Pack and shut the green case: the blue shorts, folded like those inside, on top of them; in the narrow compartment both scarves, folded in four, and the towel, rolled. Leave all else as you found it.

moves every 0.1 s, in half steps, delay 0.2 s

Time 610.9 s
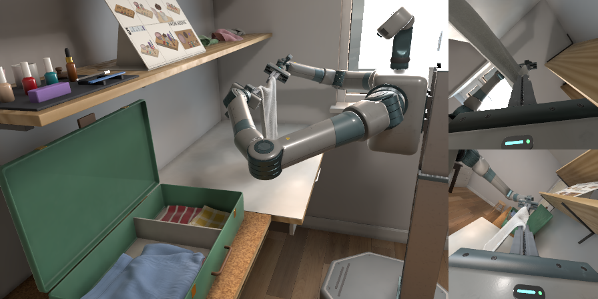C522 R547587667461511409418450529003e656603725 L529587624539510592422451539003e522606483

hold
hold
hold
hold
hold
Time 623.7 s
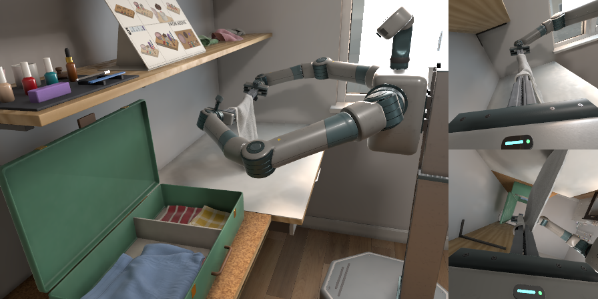C522 R520612680461515409592513463003e626584715 L500612634539515591590513459003e519613501

R485518507487508461500 L484518506479492463500e497502524
R487518506487508461500 L484518506479492463500e498508528
R488516505487508461500 L484518506479492463500e500506524
R487516506487508461500 L485516505480492464500
R488516505487508461500 L487516503480492464500
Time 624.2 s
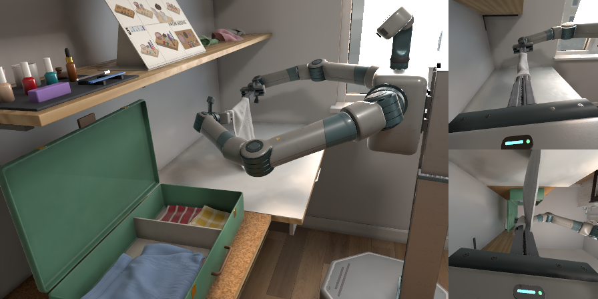C522 R516616682461518410590485458003e620585711 L497615636539517591592485464003e518614504

R490516503489506462500 L490516503480492467500
R493514504490506467500 L490514503482494470500
R494510502491506474500 L493510504485494476500
R497506503494504481500 L494506502490496482500
R500502500
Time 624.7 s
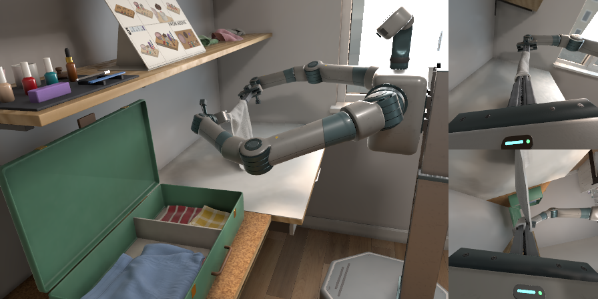C522 R513619683462520410580459457003e614587707 L494619637538520590587459472003e518613507

R503500497
hold
R504498499499502498500 L503498497499500498500
hold
hold
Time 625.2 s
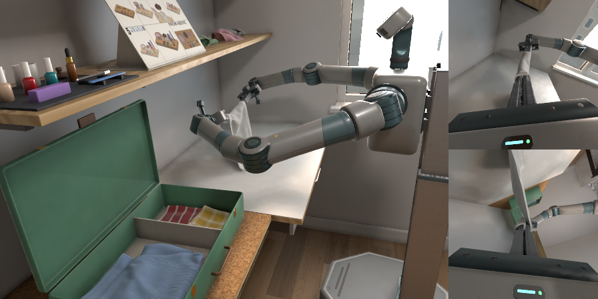C522 R512620684462521410576452457003e612588705 L493620638538520590584451475003e517613508

hold
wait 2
R503490495 L499492496500498500500
R500482494502502499500 L496482495498496501500
R497470490503506500500 L492470491498494501500
R494460490503508500500 L489460491498492501500
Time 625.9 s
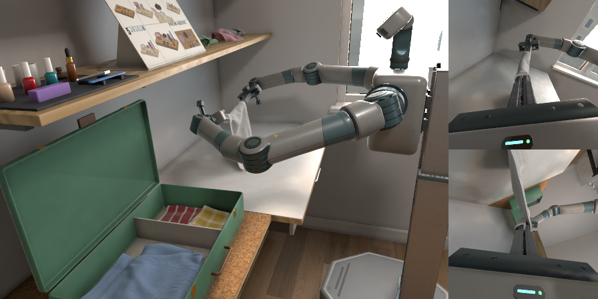C522 R512620684461521410575451456003e613588705 L493620638538520590584451476003e517612508

R492454488503510500500 L487454488498490501500
R490450488503510500500 L487452488500490503500
R491458489503508500500 L489458491500490503500
R493466492501508502500 L491466492498492501500
R498480494
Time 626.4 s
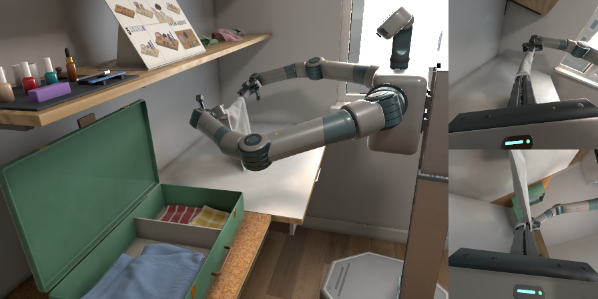C522 R510613682457522412573452452003e617581708 L490613636533522592585452480003e517608504

hold
R503494497 L502494499
hold
hold
L503498497
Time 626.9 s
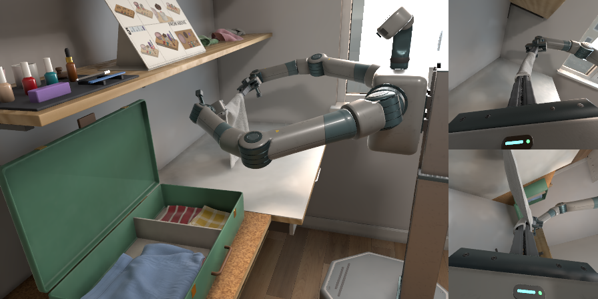C522 R509609681454522414572453449003e619578710 L489609635530522593586452483003e517606503

hold
R504496499
L503498497
hold
hold
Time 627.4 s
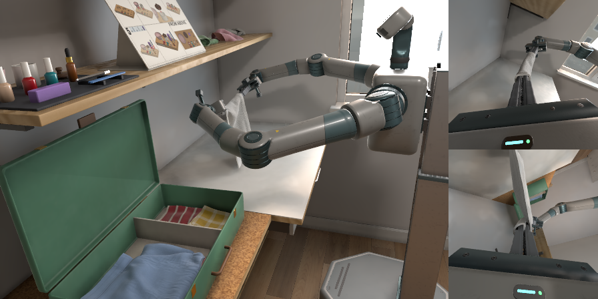C522 R509609681454522414572453449003e619578710 L489609635530522593586452483003e517606503

hold
R509502495502500499500 L508502493498500501500
R515506490 L514506488
R526512481502502499500 L524512479497502503500
R536516472503504497500 L531516471
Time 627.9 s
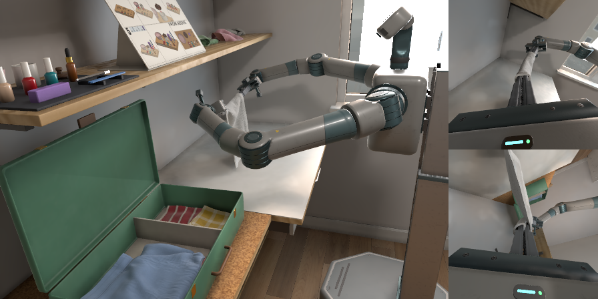C522 R509609681454522414572453449003e619577710 L489609635530522593586453483003e517606502

R545522464e549482526 L538522465497504503500e507502465
R551526459506504498500 L546526461494504502500
R557532456507504496500 L549530458494506502500
R557534456 L549532458493508504500
R559536458506502495500 L547536460491508502500
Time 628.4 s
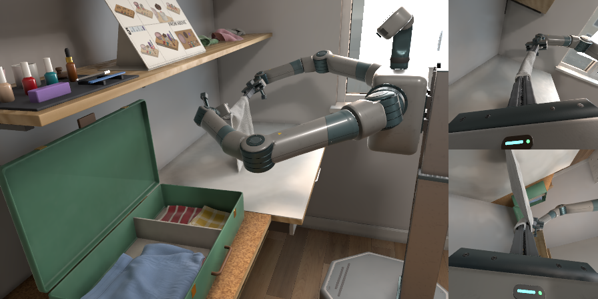C522 R515613675453524415571453447003e628574715 L495613630531525592587454483003e518606495

R557538459506502495500 L548538461491508502500
R556542460508502493500 L547542462491508502500
R554546462509502495500 L545546464491508502500
R552550466509502495500 L544548465493506504500
R551552467509502495500 L542552466493506504500
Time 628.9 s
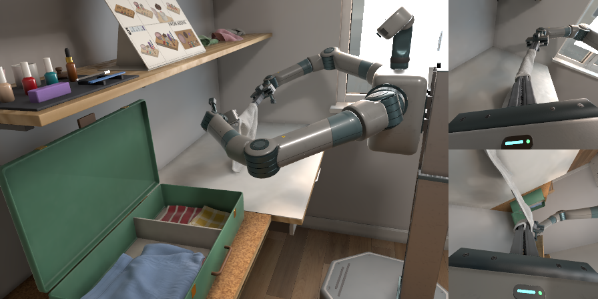C522 R526620667452529417568453444003e639572720 L504621622535530589587454481003e520607487

R551554467507502496500 L542554469493506504500
R551554467506502495500 L542552469491506502500
R552556469506502495500 L542554469491508502500
R551554470508502493500 L542554469491508502500
R551556470508502493500 L542554469491508502500
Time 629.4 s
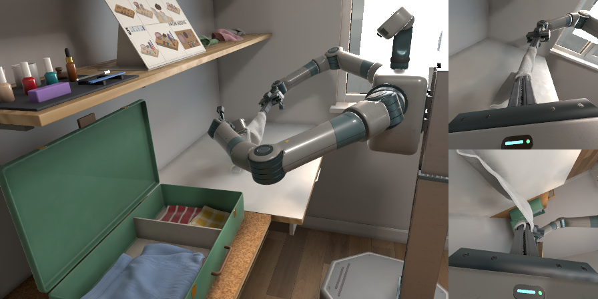C522 R535631660452535420566455441003e646573723 L512631616538535586587455479003e523610481

R551556470508502493500 L542554469491506502500
R549556471506502495500 L541554471493506504500
R549554471506502495500 L541554471493508504500e507504486
R547552475506502495500 L538552473493508504500e507506489
R541548478506502495500 L533546477493506504500e505504493
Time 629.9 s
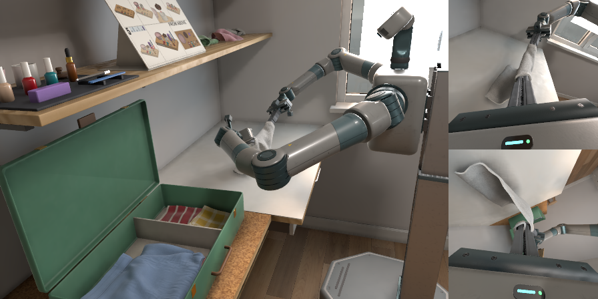C522 R545642654452540422564455438003e650575725 L521642611542539582587455477003e525612477

R534538484 L526538481494504502500
R526528488 L521528485494504502500
R518518493504500499500
L506508492
hold
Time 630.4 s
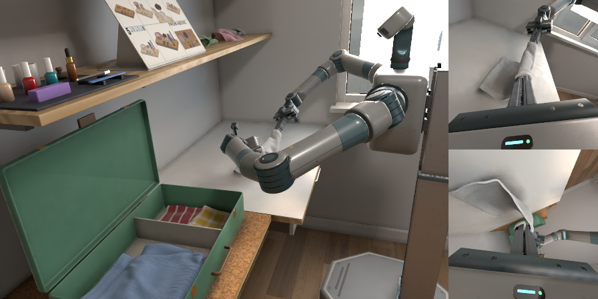C522 R552651649452543423562455436003e653578726 L527651607544543579586456476003e527614474

hold
hold
hold
B498500500
B488500500
L500496497 B473500500
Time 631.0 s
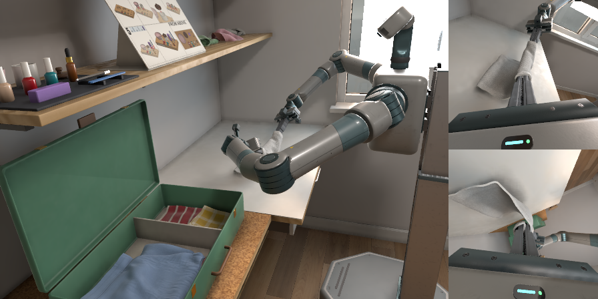C522 R553652648452544424562456436003e653578726 L528652606545544578586456475003e527614474

B461500499
B460500499
B469500500
B485500500
hold
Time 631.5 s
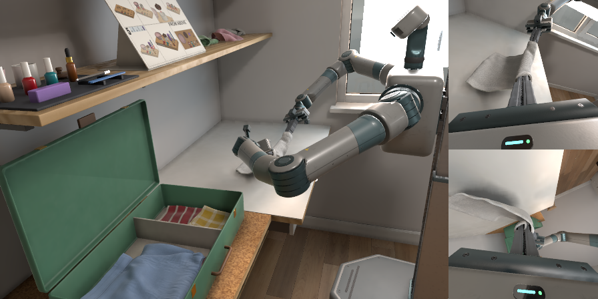C522 R566651641452544424562456435003e666577719 L541652599545544578586456475003e539613467

hold
hold
hold
hold
hold
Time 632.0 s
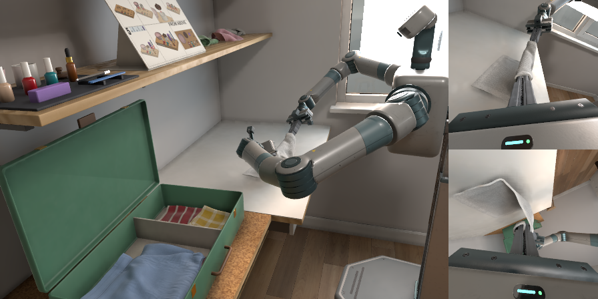C522 R567653641453544424562455436003e668578717 L542653599545544578586455475003e542614466

hold
hold
hold
hold
hold
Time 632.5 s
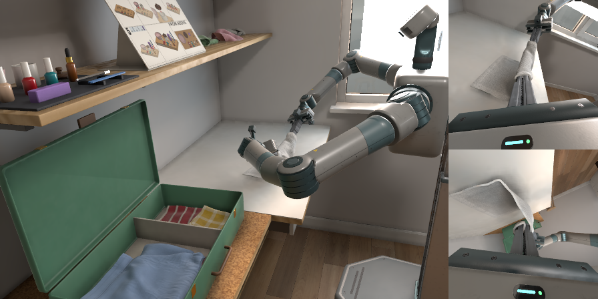C522 R569652640452544424562456436003e669578717 L543652598545544578586456475003e542614466

R504504499 L504504499
R506512498 L504510499
R509522495503502497500 L506522498497502500500
R513530494 L506530495496502501500
R518540493505502496500 L509538495494504502500
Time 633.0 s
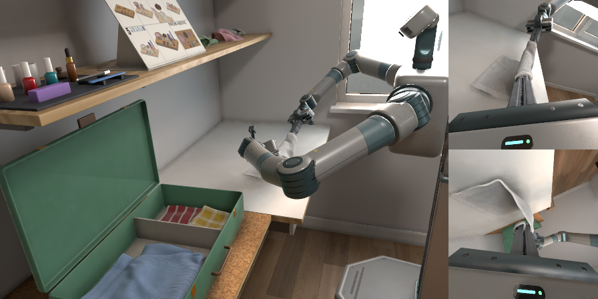C522 R569653640452544424562456436003e669578717 L544653598545544578586456475003e542614466

R518548493505502496500 L512546492494504502500
R518552493506502495500 L513550491493504504500
R518554493506502495500 L513554491493504504500
R519556492506502495500 L513554491493504504500
R518556493506502495500 L513554491493504504500
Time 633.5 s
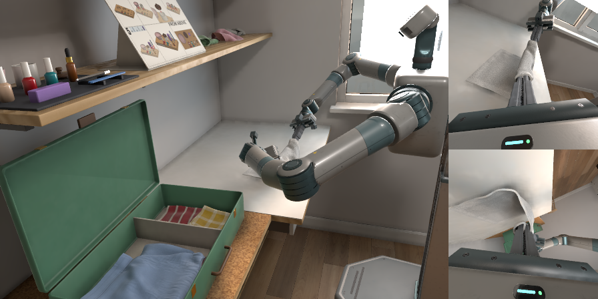C522 R571660638452546425561456434003e668581717 L545661597546547575586456474003e543617467

R516556491507502496500 L512554490
R516556491 L512554490494502502500
R515552493506502498500 L512550490495502504500
R513548494505500496500 L511546491495500504500
R510538497 L510536494495500504500
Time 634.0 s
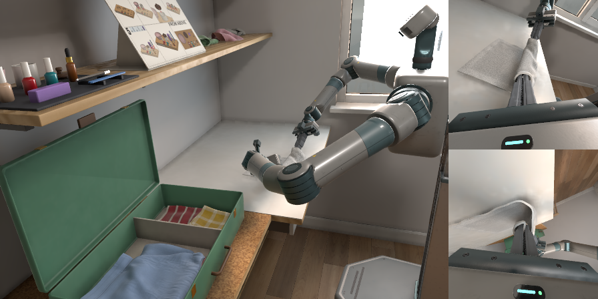C522 R574671636453550427559457432003e667586717 L548671596547550573586456474003e543620468

R509530498503500497500 L506528495
L505516496
hold
hold
hold
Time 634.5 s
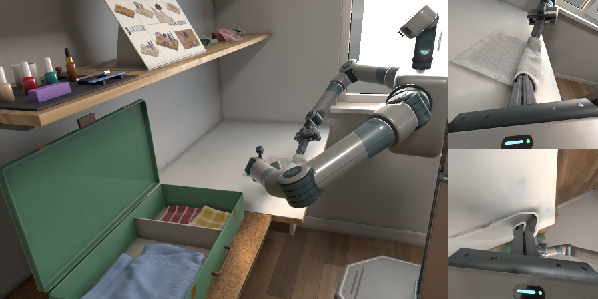C522 R576679635454552428558457431003e666590716 L550679595546552571587457475003e544623468

hold
L499498498498500501510
L499498498498500501505
L499498498498500501504
hold
hold
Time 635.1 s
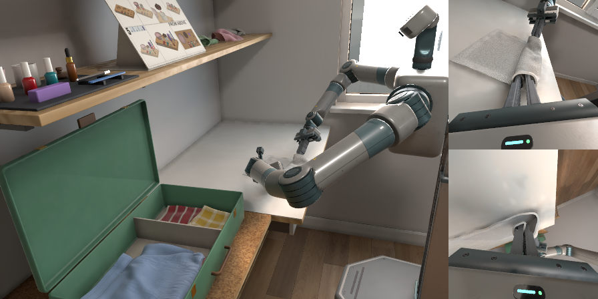C522 R576679635454552428558457431003e666590716 L550679594546553571587457475013e544622468

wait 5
L501498502
hold
hold
hold
L500496497
L498496491
L494494487502500499500
L492494481
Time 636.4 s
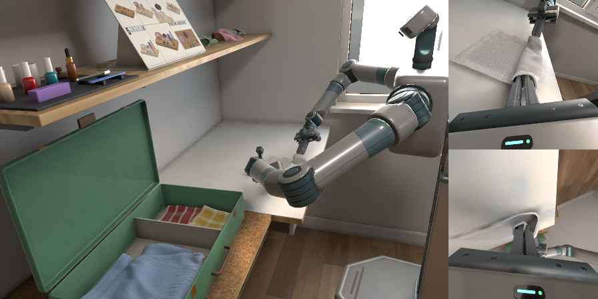C522 R576679635454553429558457431003e665590716 L549679595546553571587458475009e544622468

L488494476
L485492470
L484490469e504490483
L484488469e503488485
L484488472e502488487
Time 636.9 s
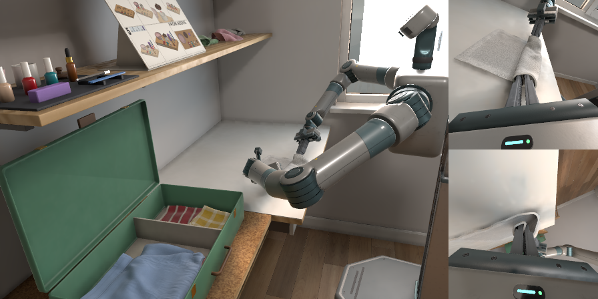C522 R576679635454553429558457431003e665590716 L547678591546553571587457475009e545622465

L485490476e502492490
L489490481e502494493
L493492485e500496494
Le500498497
hold
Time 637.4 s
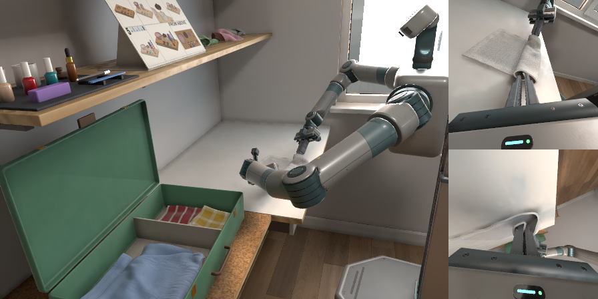C522 R576679635454553429558457431003e665590716 L544677586546553571587457475009e546619462

hold
L502498499
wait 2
L502494499501504504500
L502488499502508509503
L499480498503512516500
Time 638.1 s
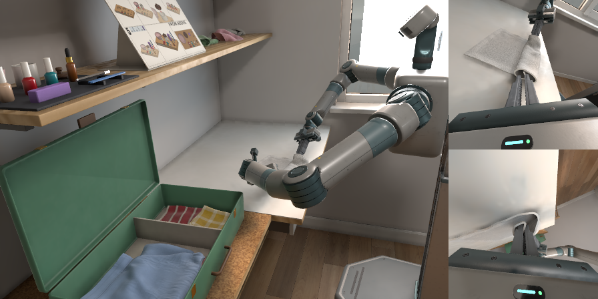C522 R576679635454553429558457431003e665590716 L543676584546553571587457475009e546619461

L499474498503516521503
L499468498501520528500
L499462498502524533503
L499460498502526536500
L500462497503528537503
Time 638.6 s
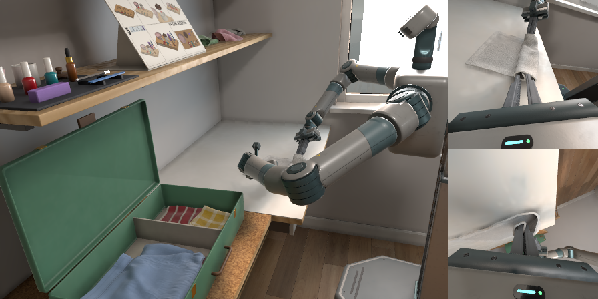C522 R576679635454553429558457431003e665590716 L543672584546558568589469466018e545617462

L499464498503528537500
L499466498503528537503
L499470498503528537500
L499472498502530536500
L499476498502530536500
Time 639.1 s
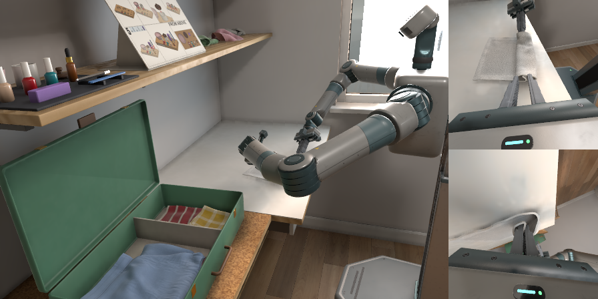C522 R576679635454553429558457431003e665590716 L542665584542568560586492449024e543611463

L500478497500532534505
L502482499500534531500e484476524
L503482500499534530503e484478527
L506484500499536530500
L506484500499536530500
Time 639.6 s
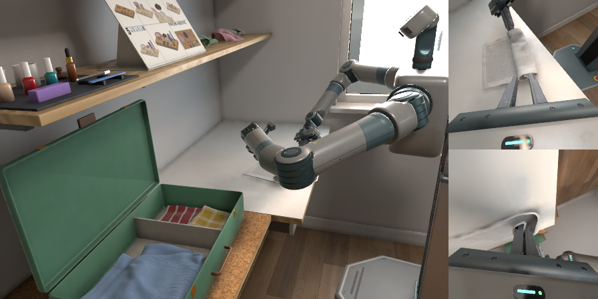C522 R576679635454553429558457431003e665590716 L542661584537577552572511432032e540607466

L506484500499536530500
L505484503499536530505
L505484503498536528500
L508486503498536528500
L508486503499536527500
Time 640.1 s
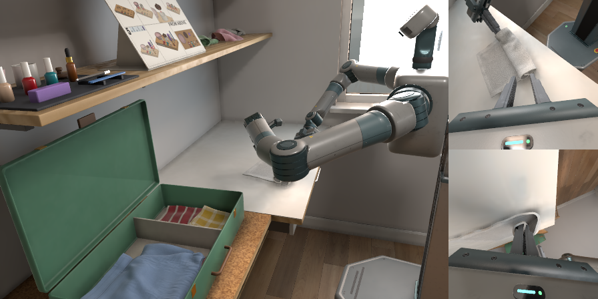C522 R576679635454553429558457431003e665590716 L542658584533584543550523417037e537603471

L508486503501536528505
L507488505499536530500
L508488506499536530500
L509490508499536530500
L508492506499536530506
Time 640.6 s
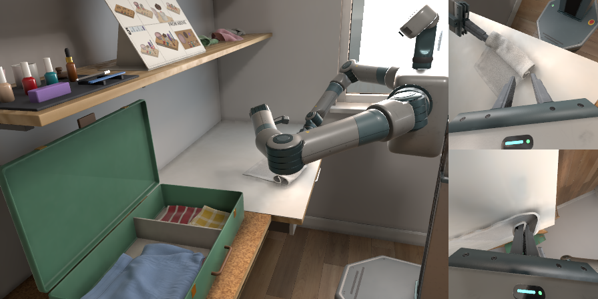C522 R576679635454553429558457431003e665590716 L544656585525590535523530407042e535600476

L509494508499536530500
L508494506498536528500
L509496508498536528500e491486529
L508496506499536527504e492484531
L509496508499538527500
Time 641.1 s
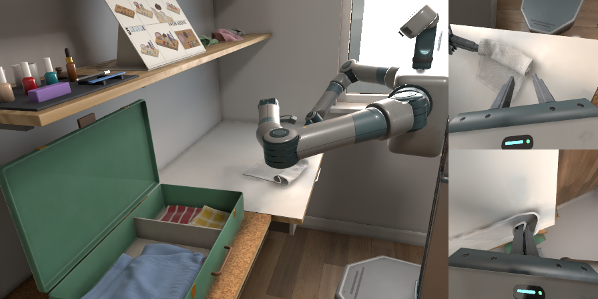C522 R576679635454553429558457431003e665590716 L545655587515594529493530405048e533598482

R502500499 L509498508498540523500
L511498509497542521500
L511498509496542520504
L511500509496542520500
L512500511496540520500
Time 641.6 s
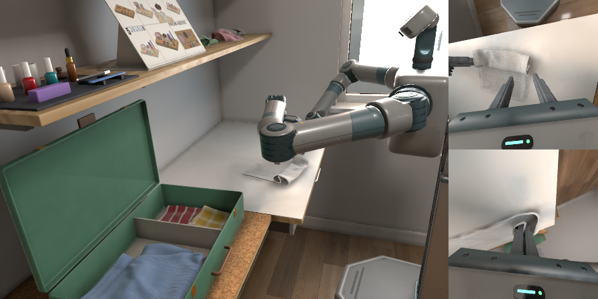C522 R576679635454553429558457431003e665590716 L547655589506597525463526411056e532595487

L512500511496540520500
L513500512496542520504
L513500512496542520500
L513500512494542521500
L515500511494542521500
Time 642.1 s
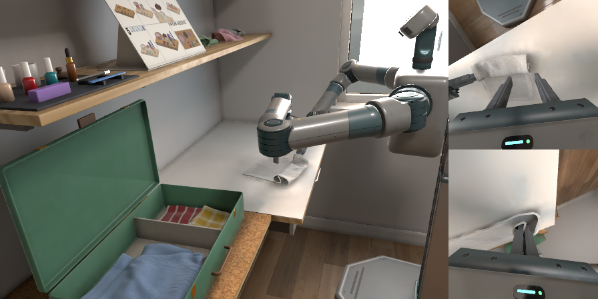C522 R576679635454553429558457431003e665591716 L549655591500598521437516424060e530594493

L516500513496542520504e496486535
L516500513496540520500
L515500514497540521500
L515500514496542520500
L516500515496542520504
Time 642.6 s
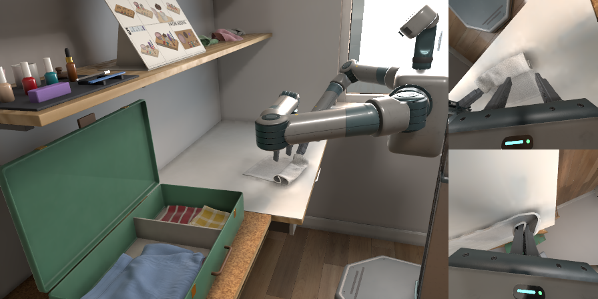C522 R576679635454552428558457431003e665590716 L551655594492598519417504445064e529591500

L517500514496542520500
L517500514496542520500
L517500514496540520500
L520500514496540520503
L520502514494540521500
